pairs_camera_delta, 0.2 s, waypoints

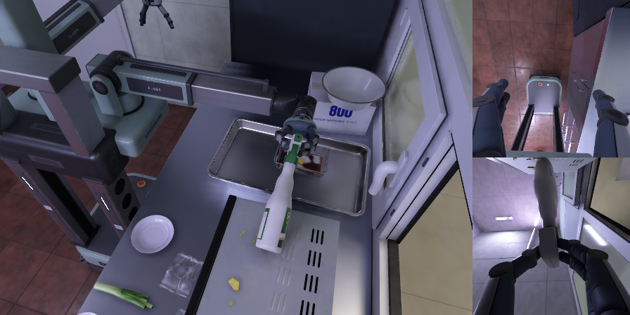R 146 -26 786, -28 53 -80, 96 20 -20, 18, tips 0 -20 145, 12 15 146, -12 17 146. L -371 -625 1478, 2 67 75, 96 20 -20, 126, tips 0 75 145, 12 -74 147, -12 -74 147. Camera 1776, -2 -67 -74

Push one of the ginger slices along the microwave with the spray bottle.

R: position x=+12 y=-16 z=+14 rotation rx=+0.3 ry=+0.1 rz=-0.1 grip=-15 thumb thumb_x=+0 thumb_y=+22 thumb_z=-10 index index_x=+0 index_y=-19 index_z=-9 middle middle_x=+0 middle_y=-16 middle_z=-5 | L: position x=+0 y=+0 z=+0 rotation rx=+0.0 ry=+0.0 rz=+0.0
